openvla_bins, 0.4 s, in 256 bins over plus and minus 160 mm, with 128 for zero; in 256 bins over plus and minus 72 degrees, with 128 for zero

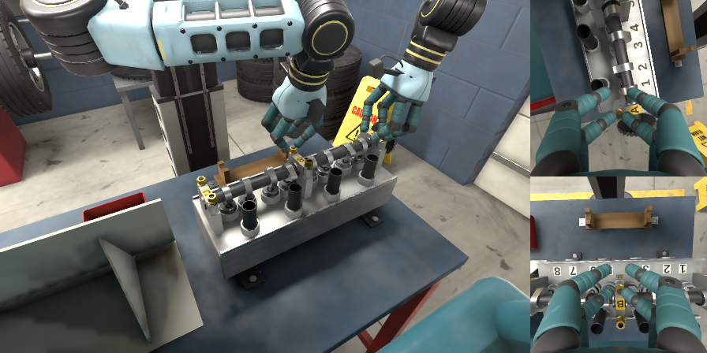R 44 -75 556, -14 55 82, 89 -30 35, 17, tips 19 -17 131, 19 16 130, -19 11 128, -19 -16 130. L 222 -88 574, -28 77 58, -26 -64 72, 20, tips 19 18 131, 19 -18 131, -19 -11 127, -19 12 128. Base. Camera 509, 0 -75 -66

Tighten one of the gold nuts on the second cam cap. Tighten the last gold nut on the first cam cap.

126 126 123 128 105 108 46 128 128 128 128 128 128 128 127 128 128 129 128 130 126 122 128 105 108 46 128 128 128 128 128 128 128 121 132 128 133 131 128 128 128
